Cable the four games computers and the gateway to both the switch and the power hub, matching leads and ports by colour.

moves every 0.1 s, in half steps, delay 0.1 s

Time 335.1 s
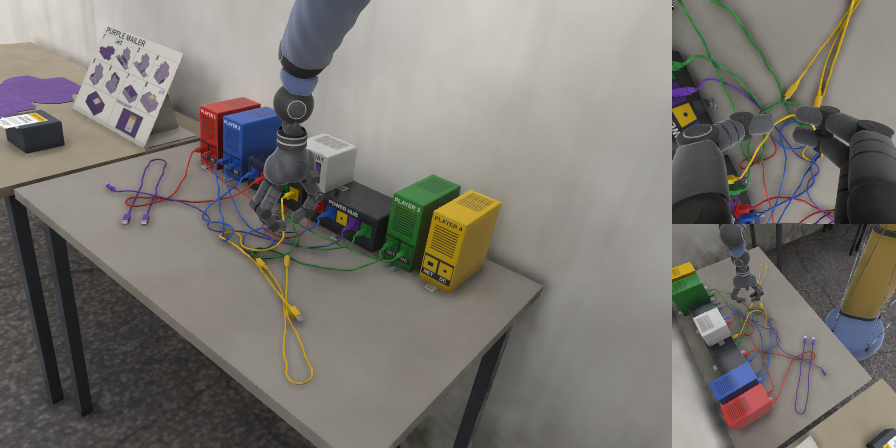C530 R490645502502600502421502439022t500477659i515522660m485522660e507496414

R503500482499490502500
hold
hold
hold
R499498497
hold
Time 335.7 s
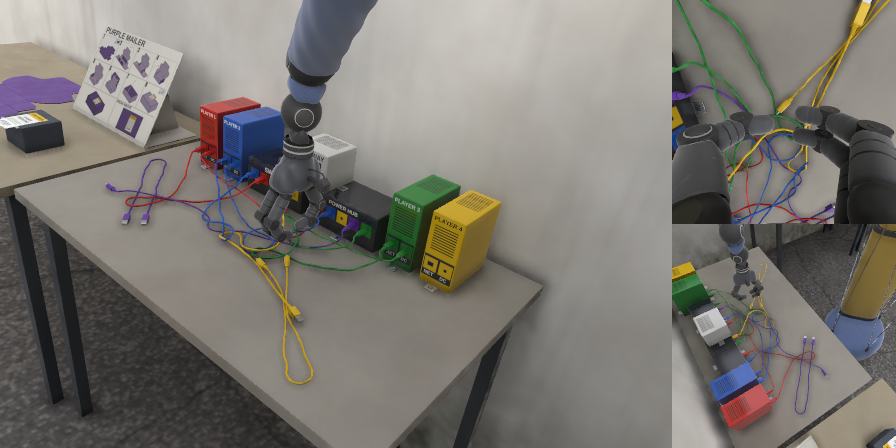C530 R492646497500600501428500431022t500477659i515522660m485522660e508494410

hold
hold
R491490495500496500500
R482486490500494500500
R468484482498488499500
R455486476498484499500
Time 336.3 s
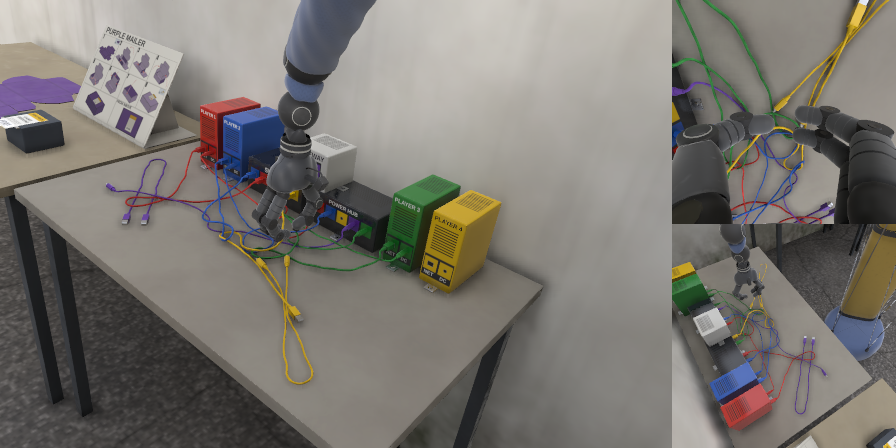C530 R490645496500600500430500429022t500477659i515522660m485522660e508494410

R448494473500480500500
R450502474500480500500
R460506479500486500500
R475508486500492500500
R488504490500496500500
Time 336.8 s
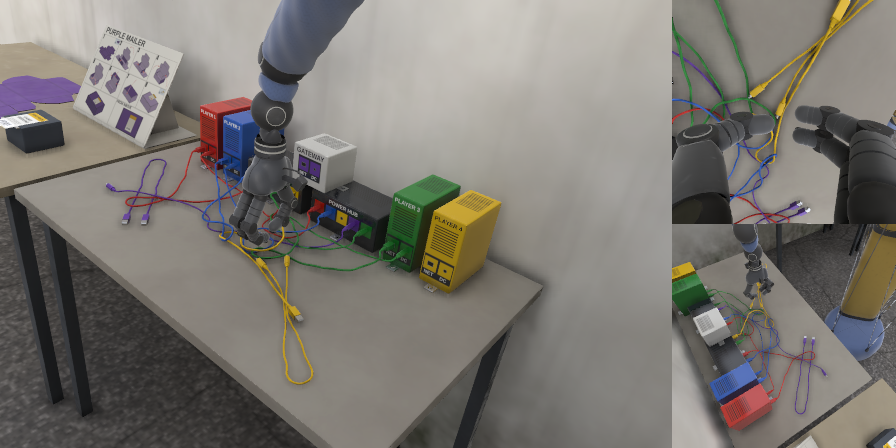C530 R479645490501600500441500419022t500477659i515522660m485522660e508494408

hold
hold
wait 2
R506506500500506500500
R518516502500514500500
R534530504500526500500
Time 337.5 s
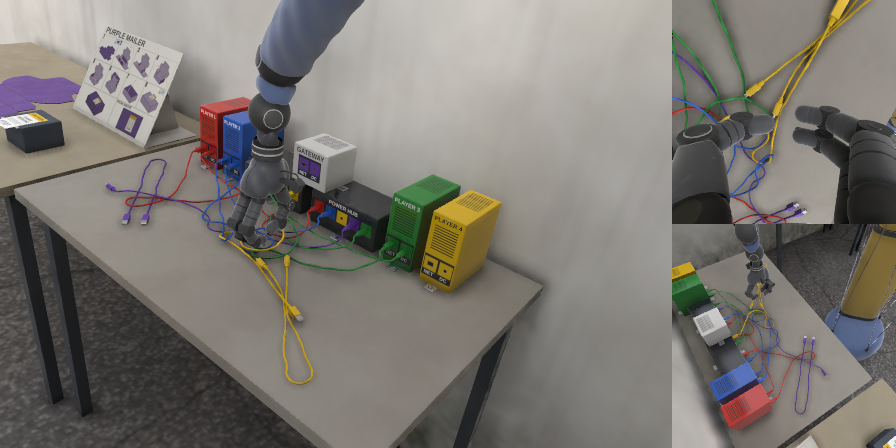C530 R479647490501600500441500419022t500477659i515522660m485522660e508494409

R546540506502536501500
R551548505502538501500
R547550502500536500500
R533546502501526498500e494516532
R517540499501514498500e494516527
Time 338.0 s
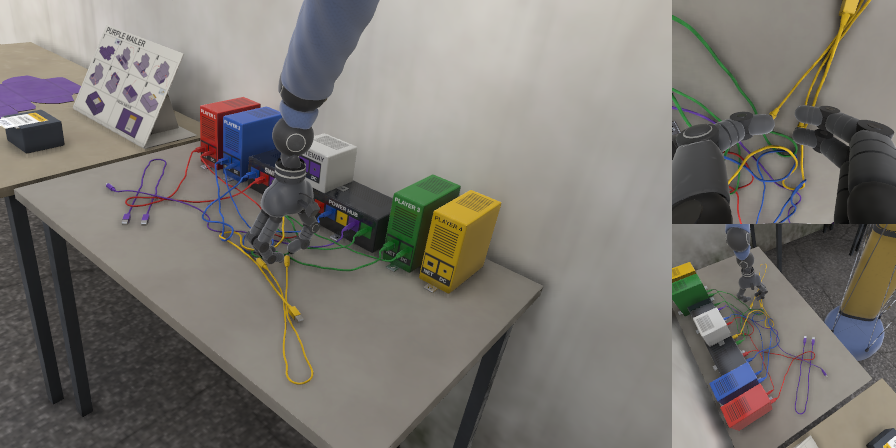C530 R490658492499600500421499439022t500477659i515522660m485522660e507498413

R506528502e495512523
R501518496e496514513
Re498508508
R499500496500500500500
hold
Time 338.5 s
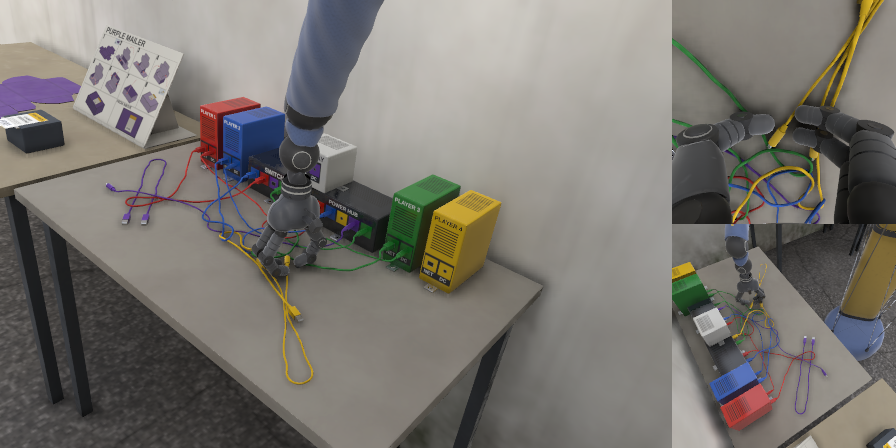C530 R493665492500600500417500444022t500477659i515522660m485522660e506500417

hold
hold
hold
Rt500504500i500496500m500495500
R498496499
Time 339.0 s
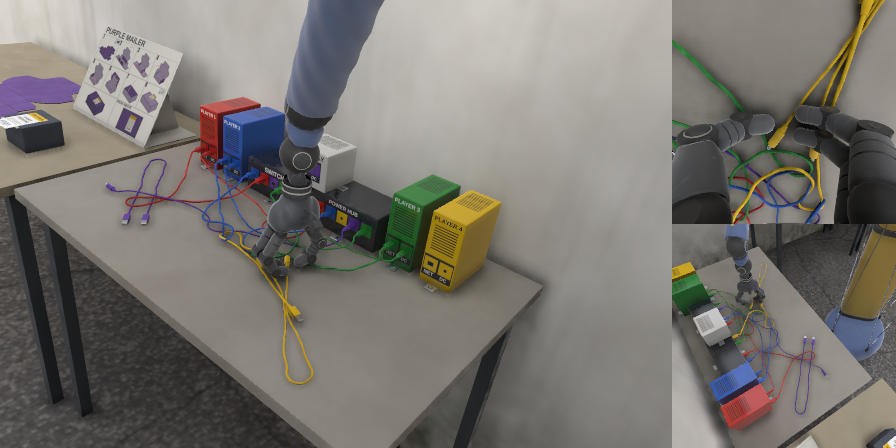C530 R493665492500600500417500444022t500477659i515522660m485522660e506500417

Rt500504500i500496500m500495500
Rt500503500i500495500m500495500
Rt500503500m500495500
Rt500503500i500495500m500495500
Rt500504500i500495500m500495500
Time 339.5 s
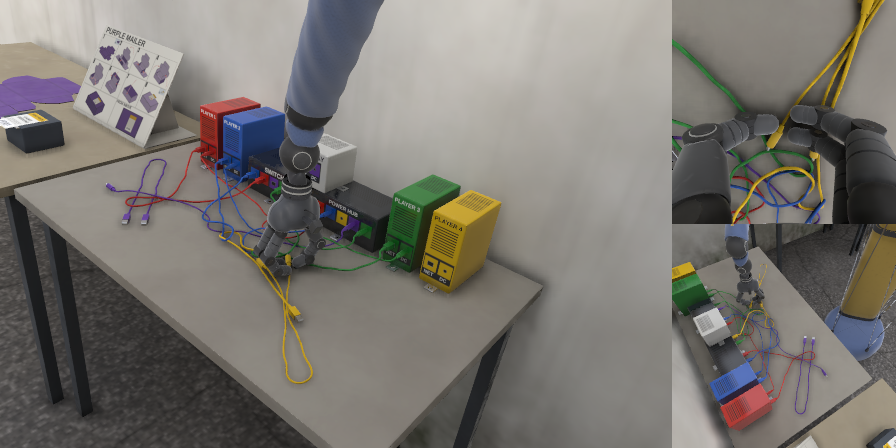C530 R493665492500600500417500444010t500482659i515516660m485515660e506500417

Rt500504500i500495500m500495500
Rt500504500i500495500m500495500
Rt500504500i500495500m500495500
Rt500505500i500495500m500495500
Rt500499499i500495500m500499499
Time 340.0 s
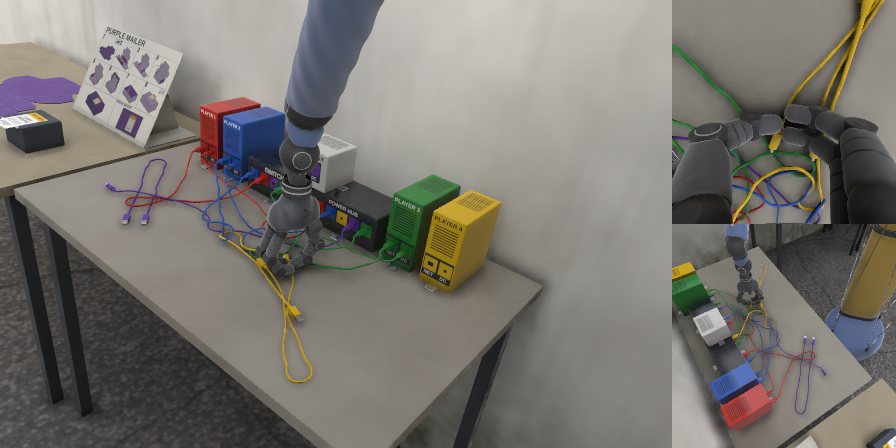C530 R493665492500600500417500444000t500487659i515509660m485508660e506500417

Ri500495500m500500499
Rt500504497i500498498m500496498
hold
Rt500506498
R498494499i500499499
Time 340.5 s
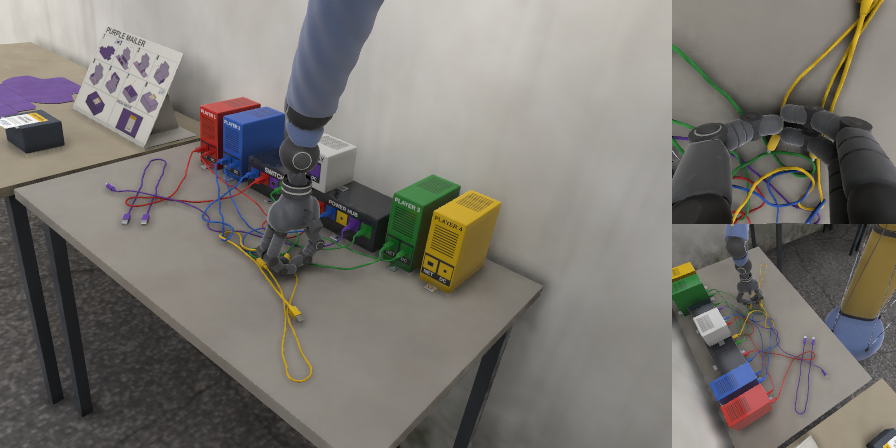C530 R493665492500600500417500444000t500488659i515505659m485506660e506500417

R498490499t500505498m500496498
R499484497t500505497
R499478497i500498499
R499470497t500503498i500499500
R498464499
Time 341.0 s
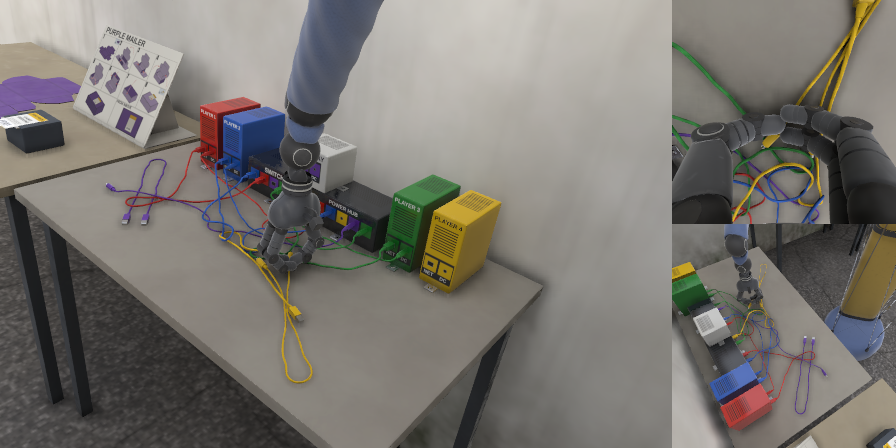C530 R493663492500600500417500444000t500490659i515505659m485506661e507499415

R498462499
R498462499
R498466499
R496472499
R497484497
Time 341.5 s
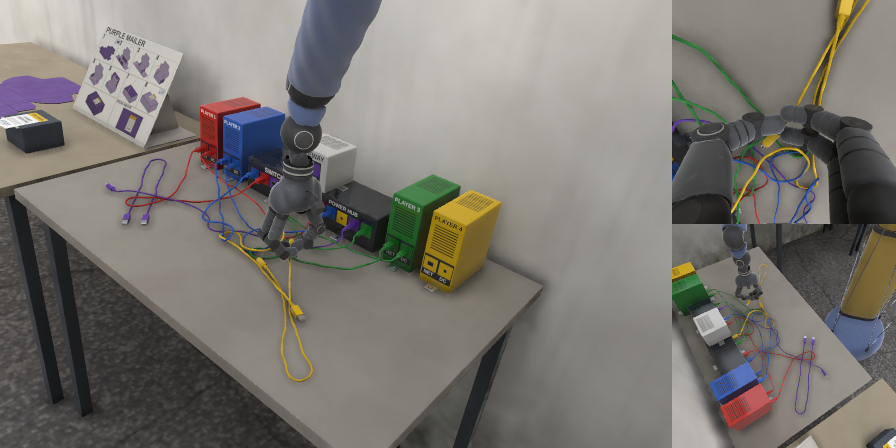C530 R493654492500600500417500444000t500490659i515505659m485506661e508496411

R499492497
hold
hold
R499492502501508498500
R502484507501516498500
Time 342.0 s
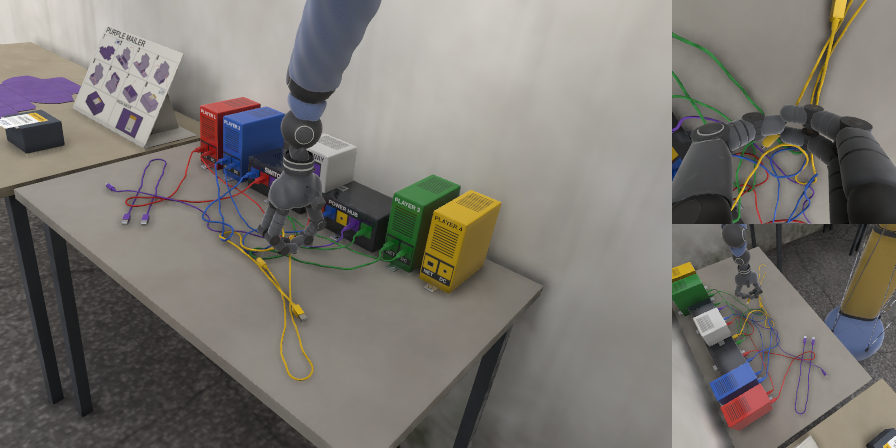C530 R493653492500600500417500444000t500490659i515505659m485506661e508495410

R507474517499530496500
R511468526500542494500
R513472540500552494500
R516484543500558492500
R517502545500554492500
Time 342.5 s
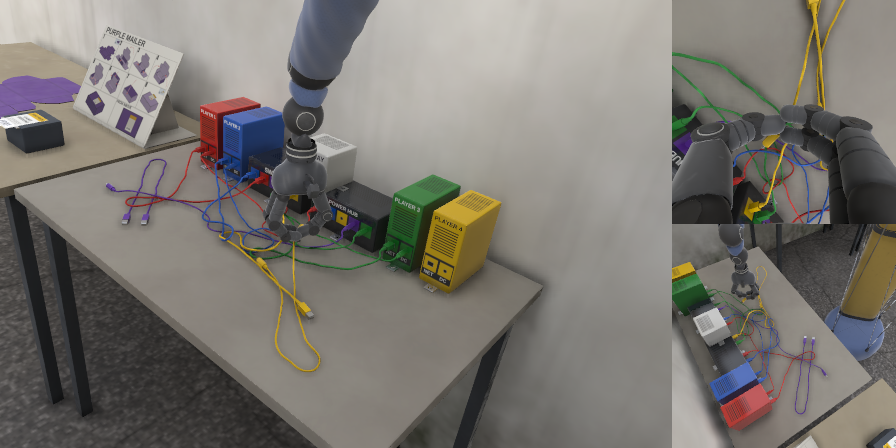C530 R496648498503600500404503471000t500490659i515505659m485506661e508495412

R520518542500544492500
R519524533501528496500
R517524526501516496500e489518541
R512516516
R505508510
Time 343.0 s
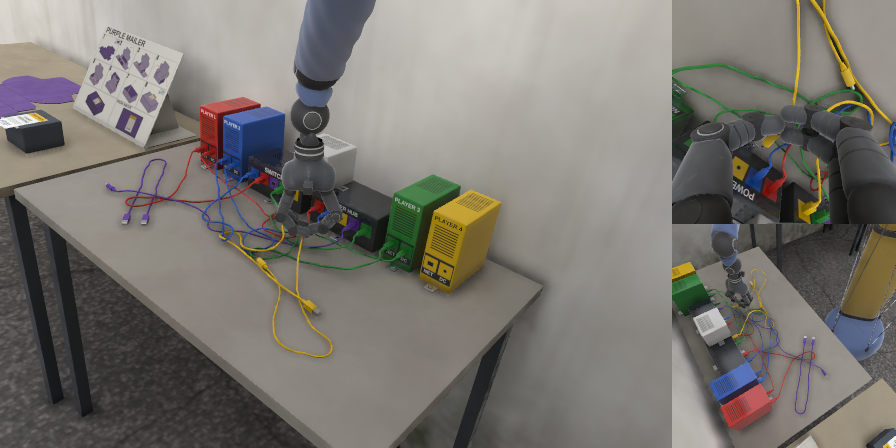C530 R501652508507600498400507505000t500490659i515505659m485506661e505500422

R502502501
hold
hold
hold
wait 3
R505496506
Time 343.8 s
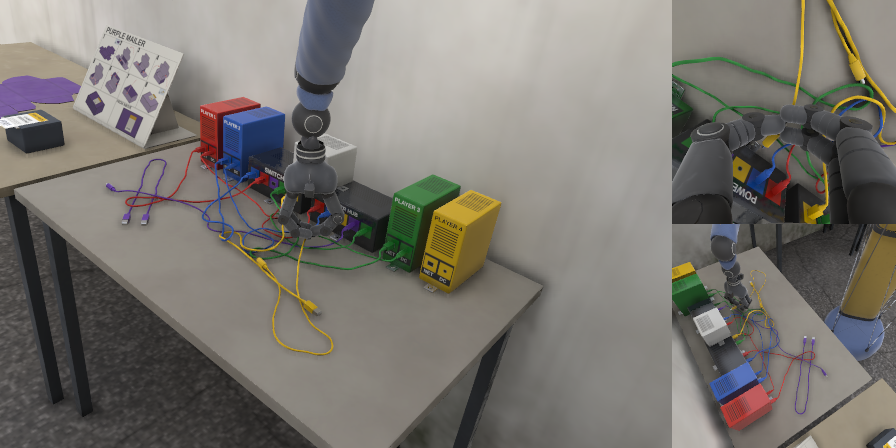C530 R502654509508600498401508506000t500490659i515505659m485506661e505501425

R514496517502502501500
R526498531
R532498537503502499500
R532498539503502499500
R526496531
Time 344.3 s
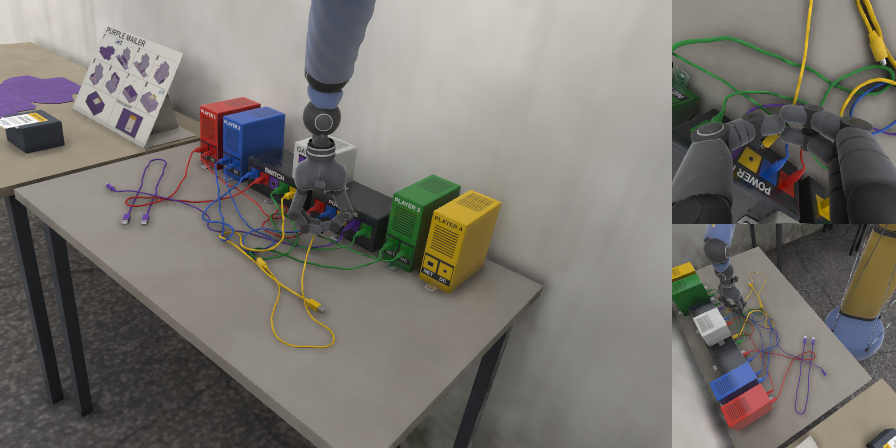C530 R508654516508600499401508507000t500490659i515505659m485506661e504503428

R517498520
R509498511
R506500506
R505500506503500497500
R503500505506500494500
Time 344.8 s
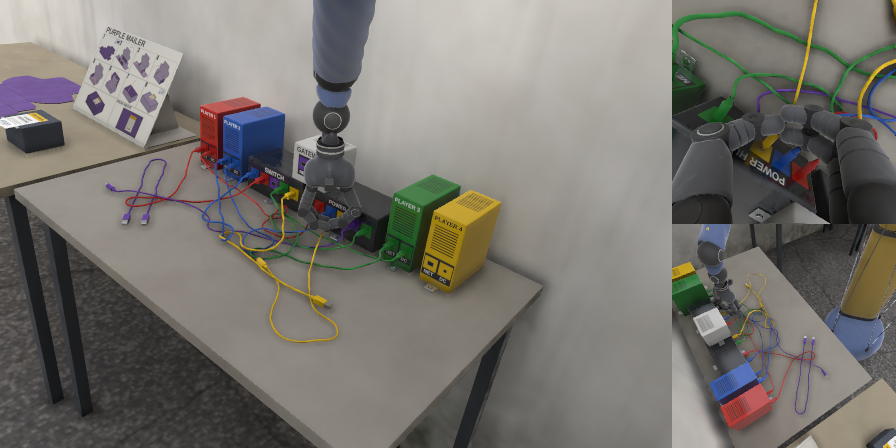C530 R512655521508600500401508508000t500490659i515505659m485506661e502504432

R503496505511500491500
R503496503511500491500
R503494503509500492500
R501494503506500495500
hold
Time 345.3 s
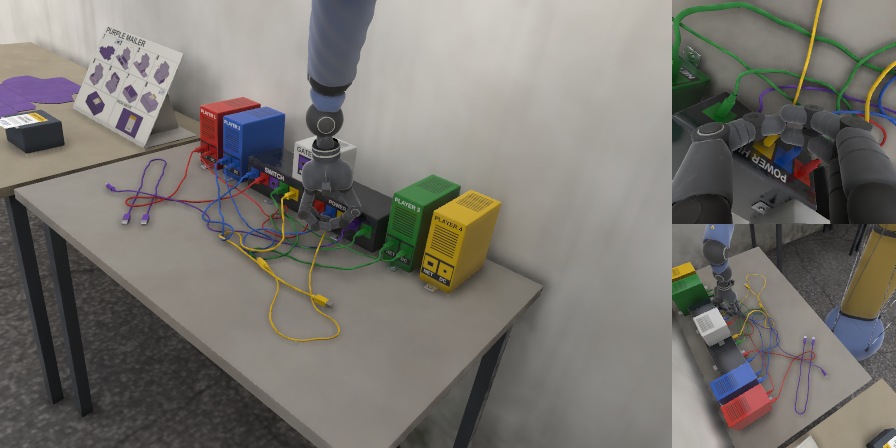C530 R513655522515599506401514508000t500490659i515505659m485507661e503504429

hold
R501496503506502495500
R501496503511502493500
R503496503514500490500
R505496506514500490500
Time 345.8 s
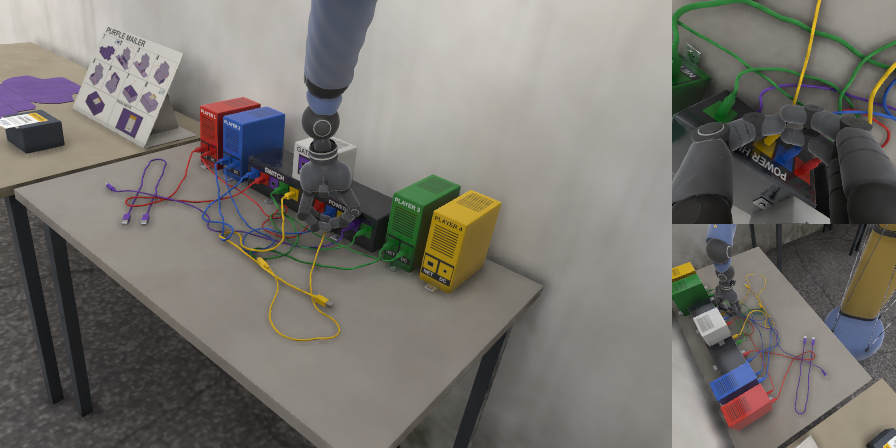C530 R513655522518598511402517509000t500490659i515505659m485507661e504503427

R508496509509500492500
R510494514
R511494518
R510494520
R511494518
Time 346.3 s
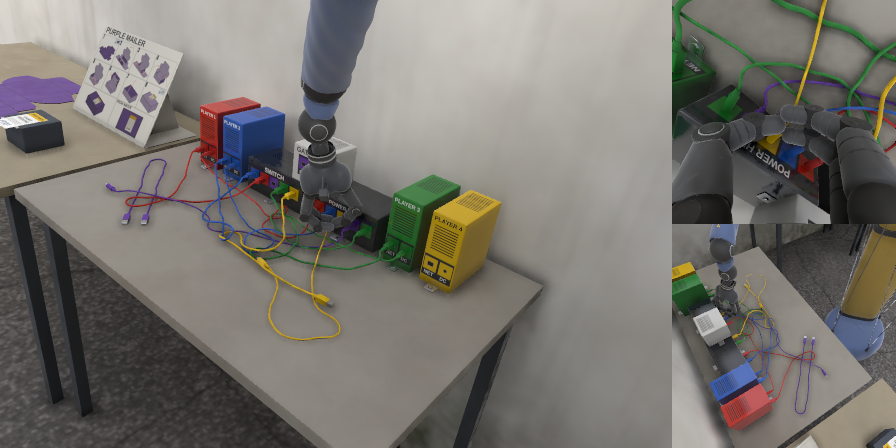C530 R515655524522596515403521509000t500491658i515505659m485509661e504503425

R512494516
hold
Rt500503498i500498499m500492497
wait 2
R504496508t500501498i500499499m500492497
R500496500t500495500i500506501m500500499
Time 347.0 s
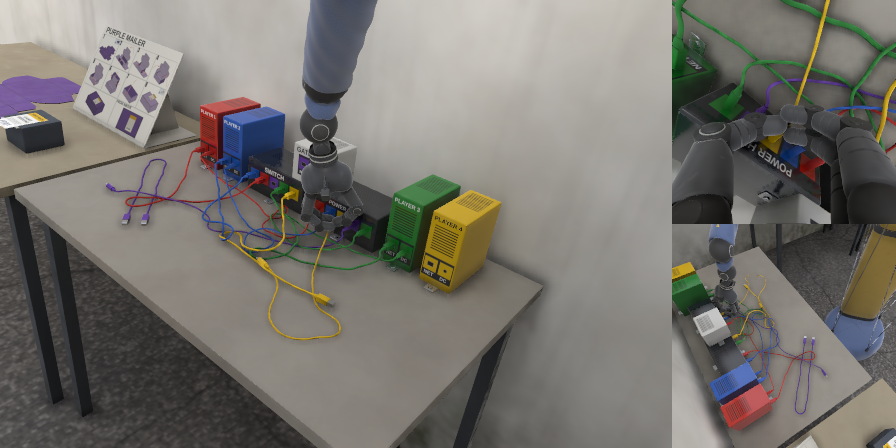C530 R515655524522596516403521508000t500492658i515505659m485510661e504503426

R498496499t500487502i500514501m500508499
R499496497t500486501i500515501m500512500
R495494496i500515501m500512500
R493492496t500493500i500512502m500511501
R491492495t500495501i500510502m500508501
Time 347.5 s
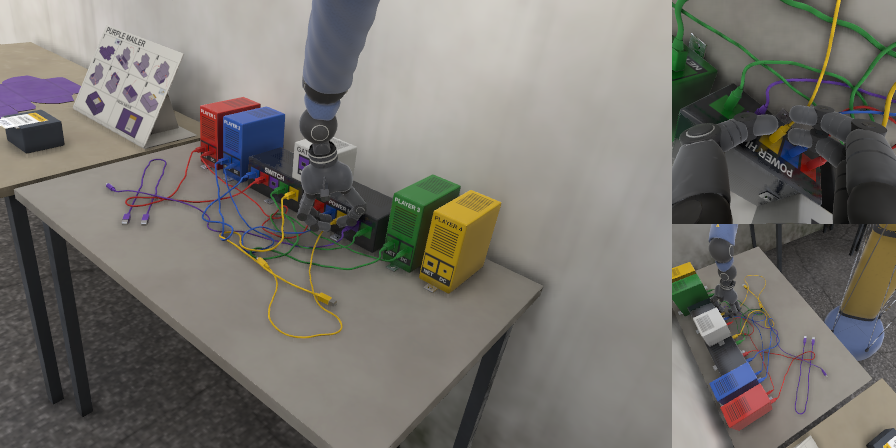C530 R515655524523596516403521510015t500480658i515517658m485518659e505502424

R493492496t500498501m500505501
Rt500501500i500503501
Rt500501500i500497500
Ri500495500m500500501
R497496497
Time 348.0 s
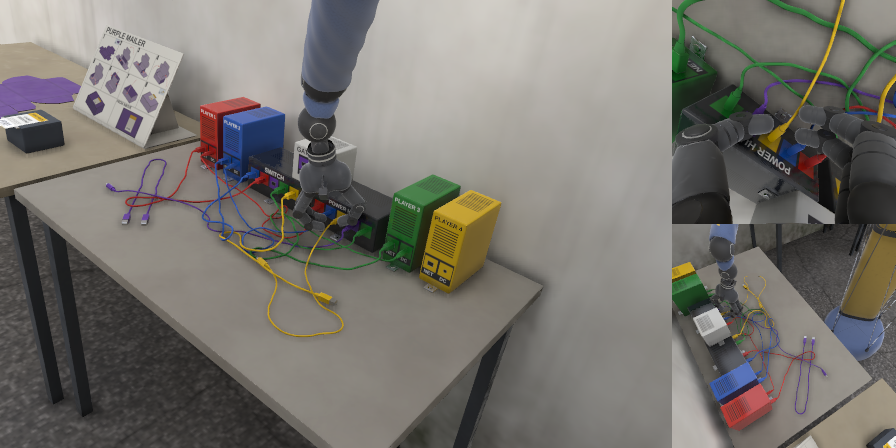C530 R515654523522596516403521510027t500477659i515526660m485525660e505502424

Rm500499501
Rm500499500
R499496497t500503500i500496500m500496500
Rt500504500i500495500m500494500
Rt500504500i500495500
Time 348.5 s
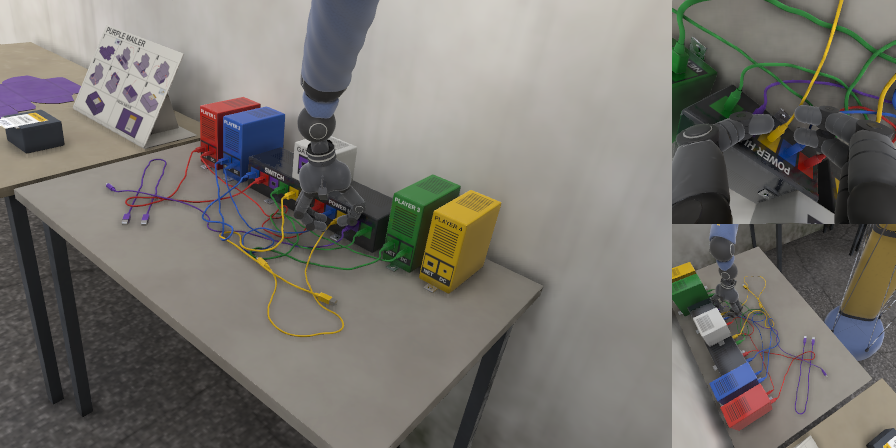C530 R514654523522596516403521510023t500477659i515521660m485523661e505502424

Rt500504500i500495500m500494500
Rt500503500i500495500m500494500
Rt500503500i500495500m500494500
Rt500504499i500495499m500494499
Rt500504499i500495499m500494499
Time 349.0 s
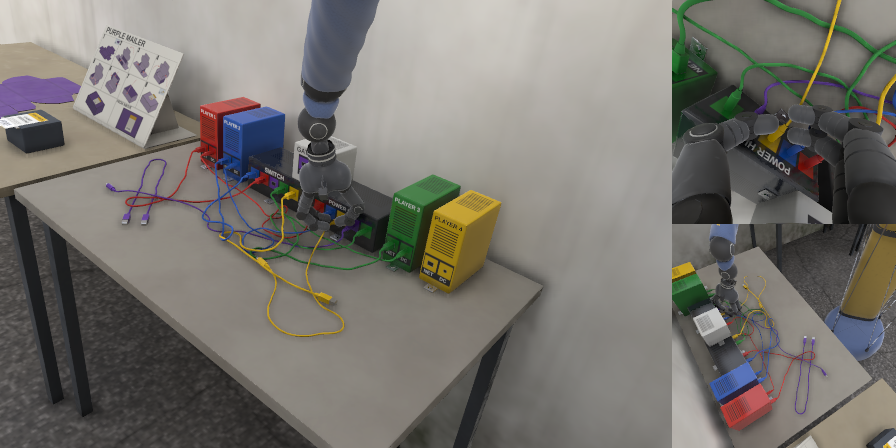C530 R514654523522596516403521510009t500483659i515513660m485514661e505502424

Rt500504500i500495500m500494500
Rt500504500i500495500m500500499
Rt500504500i500495500m500501499
Rt500499500i500495500m500502499
Rt500502498i500499499m500496499
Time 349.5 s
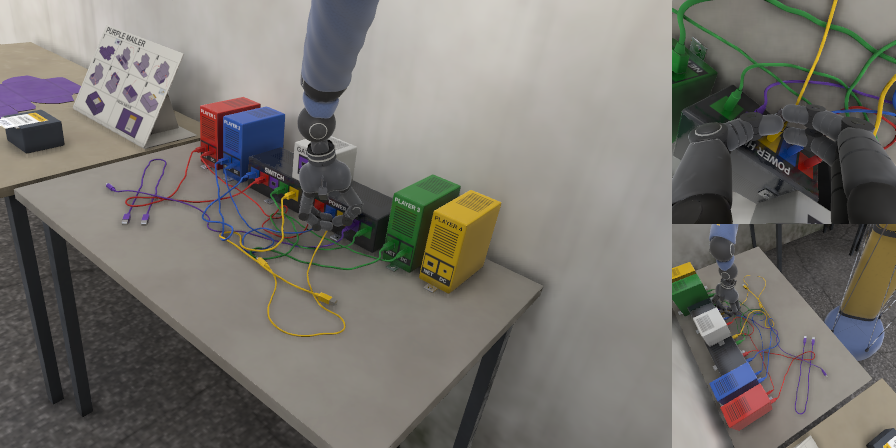C530 R514654523522596516403521510000t500488659i515506660m485511660e505502424

Rt500507495i500496497m500491497
Rt500512493i500493495m500488495
Rm500488494
Rt500509495i500494496m500489494
Rt500509495i500493496m500491495
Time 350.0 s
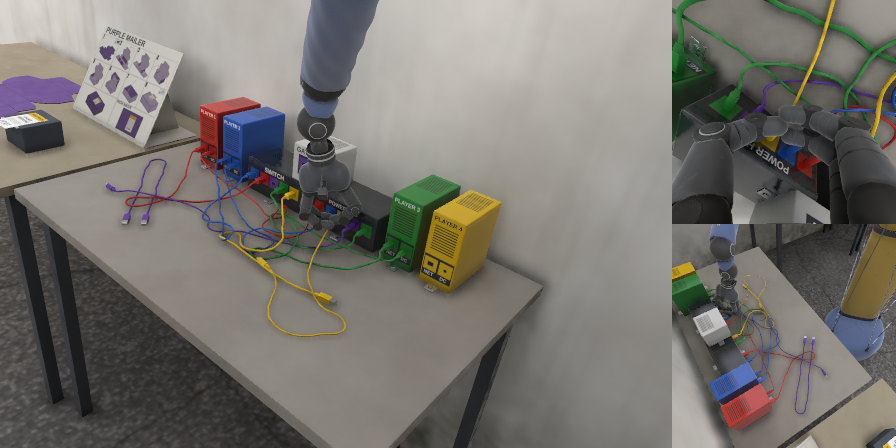C530 R514654523522596516403521510000t500494656i515503658m485505658e505502424

hold
R502498501m500492496
R503498503
R506498508
R507500511
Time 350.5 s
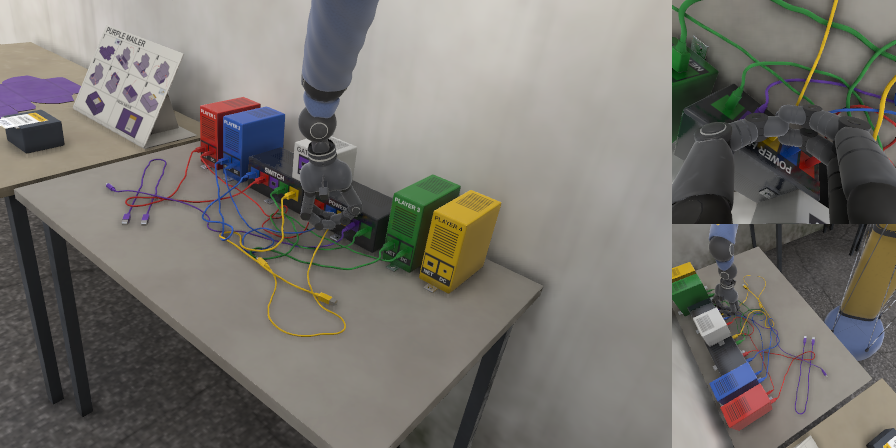C530 R515654524522596516403521510000t500494655i515503658m485503657e505502424

R508502513t500507496i500494497m500494497
R508504513t500504498i500496498m500496499
R507504511t500511493i500491494m500491495
R509504511t500512493i500489494m500490495
hold
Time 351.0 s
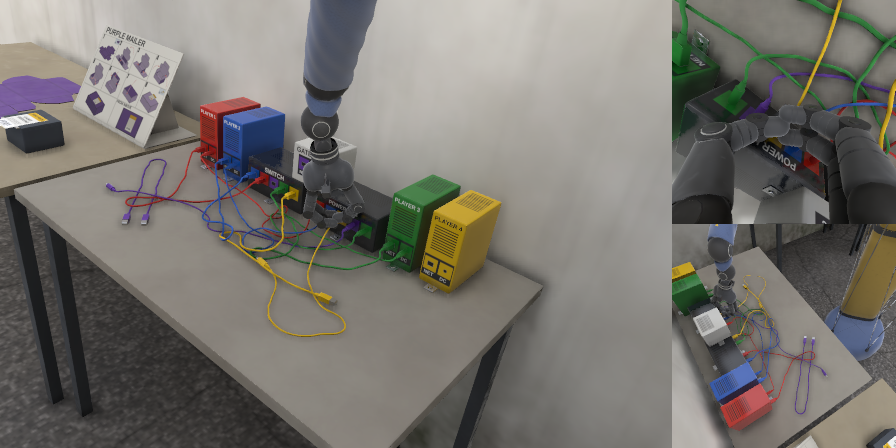C530 R516654525523596516403521511000t500495655i515503657m485504657e504503425

R507504511t500508495i500491496m500491496
R505504510497498501500t500511492i500487493m500488494
Rt500511493
R505504510
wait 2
R503500505t500504496i500495496m500495497
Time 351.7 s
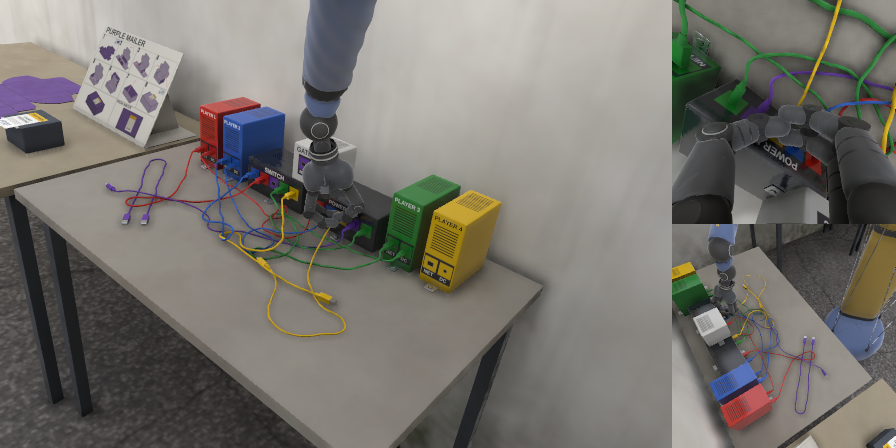C530 R517654526524596517403522512000t500496654i515503658m485504657e504503425

R500498500t500491502i500508500m500508501
R499496497t500482506i500514502m500514503
Rt500480506i500515503m500516503
R501492498t500479506i500515503m500518504
R502492501t500482505i500511502m500514503
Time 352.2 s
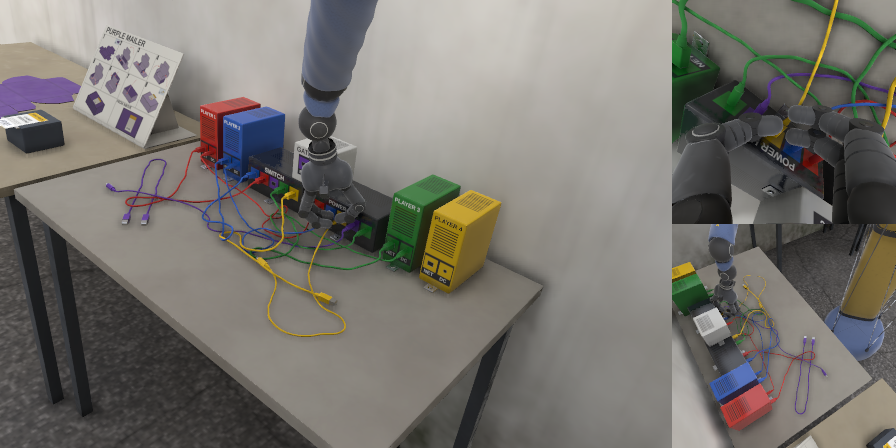C530 R516654525524596517403522512008t500485657i515516659m485516659e504502425

R502490501t500484503i500508501m500505501
R502490501i500501500m500499500
Ri500498500
hold
hold
R503490503t500494502m500499500
